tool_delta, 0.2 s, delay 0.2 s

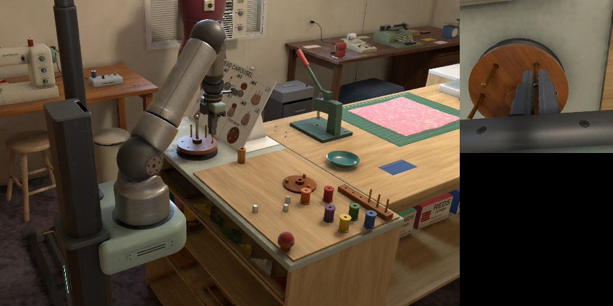R -46 696 1617, 0 100 0, 52 0 -85, 5. Base. Camera 786, 1 44 90, 100 -3 0

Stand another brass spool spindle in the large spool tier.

R500500502500500500512 B500500500
